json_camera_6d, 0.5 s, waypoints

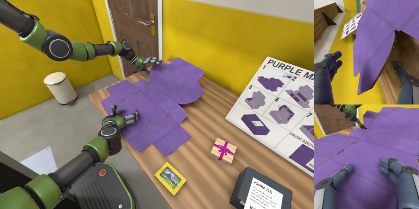R -136 37 714, 40 -34 85, 92 15 -37, 60, tips 0 -39 146, 12 38 146, -12 38 147. L 6 -198 852, 90 39 -18, -5 52 85, 115, tips 0 66 146, 12 -65 147, -12 -65 146. Base. Camera 1371, -3 -70 -71
{"right": {"position": [-0.136, 0.037, 0.714], "rotation": [-0.004, -0.927, -0.374, 0.917, 0.146, -0.371], "gripper": 0.060, "thumb": [0.000, -0.039, 0.146], "index": [0.012, 0.038, 0.146], "middle": [-0.012, 0.038, 0.147]}, "left": {"position": [0.006, -0.198, 0.852], "rotation": [-0.423, 0.760, -0.494, -0.055, 0.523, 0.851], "gripper": 0.115, "thumb": [0.000, 0.066, 0.146], "index": [0.012, -0.065, 0.147], "middle": [-0.012, -0.065, 0.146]}, "base": [0.000, 0.000, 0.000]}

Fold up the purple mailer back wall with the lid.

{"right": {"position": [-0.137, 0.044, 0.720], "rotation": [-0.019, -0.937, -0.348, 0.914, 0.126, -0.387], "gripper": 0.072, "thumb": [0.000, -0.051, 0.146], "index": [0.012, 0.038, 0.146], "middle": [-0.012, 0.038, 0.146]}, "left": {"position": [0.012, -0.219, 0.783], "rotation": [-0.546, 0.722, -0.425, 0.071, 0.545, 0.835], "gripper": 0.115, "thumb": [0.000, 0.066, 0.146], "index": [0.012, -0.066, 0.147], "middle": [-0.012, -0.065, 0.146]}, "base": [0.000, 0.000, 0.000]}
